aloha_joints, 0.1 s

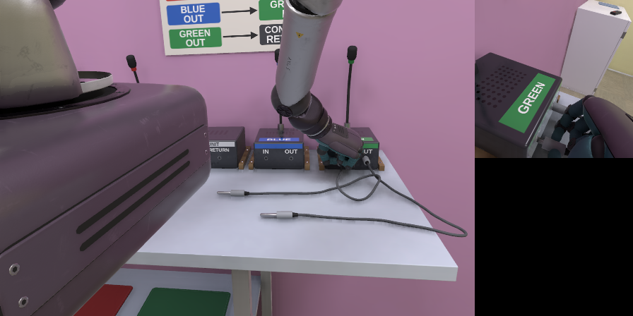R joints 30 82 35 69 63 -47 -26, 718 -178 20, 43 8 -90, 19 -98 0, 2, tips 16 34 105, 19 57 108, 7 46 63, -10 43 55, -22 42 51. Torso joints 761. Base. Camera -138 -214 328, 90 30 -32, 30 -95 -5
[0.516, 1.427, 0.618, 1.208, 1.108, -0.822, -0.460, 0.02, 0.016, 0.034, 0.105, 0.019, 0.057, 0.108, 0.007, 0.046, 0.063, -0.010, 0.043, 0.055, -0.022, 0.042, 0.051, 0.761, 0.000, 0.000, 0.000]

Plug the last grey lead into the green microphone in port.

[0.499, 1.443, 0.626, 1.155, 1.135, -0.816, -0.503, 0.00, 0.020, 0.052, 0.096, 0.023, 0.040, 0.096, 0.007, 0.046, 0.063, -0.010, 0.043, 0.055, -0.021, 0.042, 0.051, 0.761, 0.000, 0.000, 0.000]
